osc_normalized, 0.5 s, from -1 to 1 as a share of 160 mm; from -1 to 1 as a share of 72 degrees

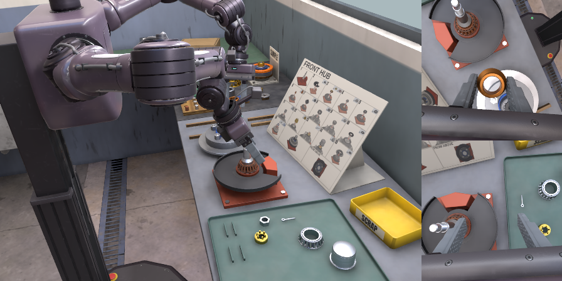R 454 -208 181, 49 -2 -87, -4 -100 0, 76. L 466 38 210, -18 -29 -94, -85 53 0, 42. Base. Camera 199 -1010 705, 15 85 -50, 98 -21 -7

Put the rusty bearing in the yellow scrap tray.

[-0.105, 0.519, -0.044, 0.000, -0.021, 0.004, -0.38, 0.001, 0.002, 0.000, 0.000, 0.000, 0.000, 0.38, 0.000, 0.000, 0.000]
